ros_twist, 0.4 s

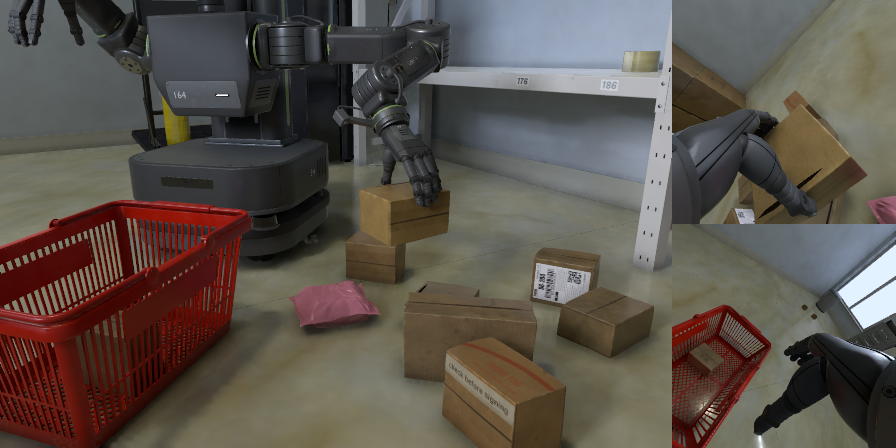R 543 10 515, 0 0 -100, 100 0 0, 81, tips 13 -10 103, 18 89 104, 3 90 105, -11 90 102, -24 88 86. L 403 548 256, 3 5 -100, -71 -70 -6, 81, tips 13 15 101, 18 -94 100, 4 -92 105, -10 -93 100, -24 -87 86. Camera 1260 734 483, -90 -32 -30, -33 94 -2

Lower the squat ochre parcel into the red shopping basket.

right_twist: {linear: {x: 0.000, y: 0.000, z: 0.000}, angular: {x: 0.00, y: 0.00, z: 0.00}}
right_gripper: {position: 0.081}
right_thumb: {thumb_x: 0.000, thumb_y: 0.000, thumb_z: 0.000}
right_index: {index_x: 0.000, index_y: 0.000, index_z: 0.000}
right_middle: {middle_x: 0.000, middle_y: 0.000, middle_z: 0.000}
right_ring: {ring_x: 0.000, ring_y: 0.000, ring_z: 0.000}
right_little: {little_x: 0.000, little_y: 0.000, little_z: 0.000}
left_twist: {linear: {x: 0.069, y: -0.176, z: 0.074}, angular: {x: 0.01, y: -0.01, z: -0.74}}
left_gripper: {position: 0.081}
left_thumb: {thumb_x: 0.000, thumb_y: 0.000, thumb_z: 0.000}
left_index: {index_x: 0.000, index_y: 0.000, index_z: 0.000}
left_middle: {middle_x: 0.000, middle_y: 0.000, middle_z: 0.000}
left_ring: {ring_x: 0.000, ring_y: 0.000, ring_z: 0.000}
left_little: {little_x: 0.000, little_y: 0.000, little_z: 0.000}
